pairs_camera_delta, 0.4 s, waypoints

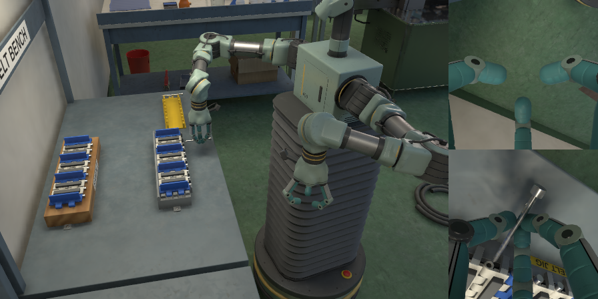R -95 -39 1587, 1 82 58, 18 57 -80, 4, tips 0 -17 146, 6 2 148, -6 2 148. L 227 144 1088, 1 82 58, 26 -56 79, 36, tips 0 26 132, 23 -13 132, -22 -13 132. Base. Camera 942, -1 -81 -58

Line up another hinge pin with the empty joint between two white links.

R: position x=-18 y=+5 z=-1 rotation rx=-0.1 ry=+0.0 rz=+0.1 grip=-4 thumb thumb_x=+0 thumb_y=+3 thumb_z=-1 index index_x=-7 index_y=-2 index_z=-3 middle middle_x=+9 middle_y=-3 middle_z=-5 | L: position x=+0 y=+0 z=+0 grip=-1 thumb thumb_x=+0 thumb_y=+1 thumb_z=+0 index index_x=+0 index_y=+0 index_z=+0 middle middle_x=+0 middle_y=+0 middle_z=+0 | base forward=+0 left=+0 turn_left=+0.0
